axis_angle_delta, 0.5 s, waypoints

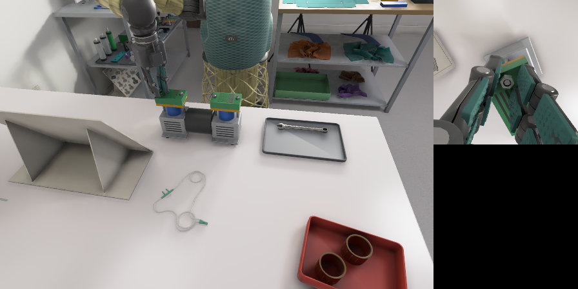R 744 -188 179, 1 0 -100, -71 71 0, 20. Base. Camera 1403 111 603, -69 -13 -71, -13 99 -5

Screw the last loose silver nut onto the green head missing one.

position: 0.0 0.0 -0.1; rotation: -0.01 0.00 1.00 59.6
base: 0.0 0.0 0.0
